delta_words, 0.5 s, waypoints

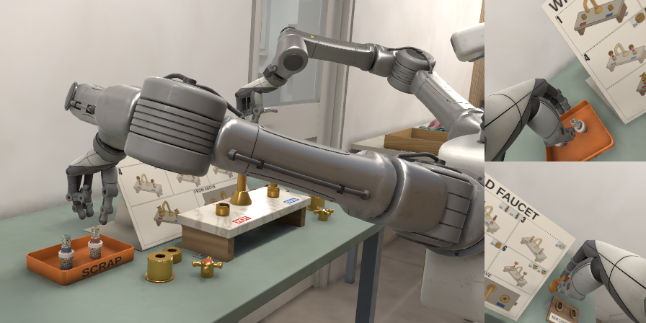R 24 208 1448, -4 100 4, -78 -5 62, 1, tips 16 38 134, 17 61 136, 7 49 68, -11 46 60. L -271 331 1008, -1 100 0, 81 1 -58, 36, tips 14 -24 134, 25 -77 136, 7 -77 135, -11 -44 71. Base. Camera 428, 1 21 98, 100 -5 0

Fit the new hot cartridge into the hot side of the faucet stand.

R left 65 up 22 near 182 tipaway 0 close 1t500513496i502488496m500499500r500500500 L down 6 close 1t500499500i500500500m500500500r500501500 B500500500
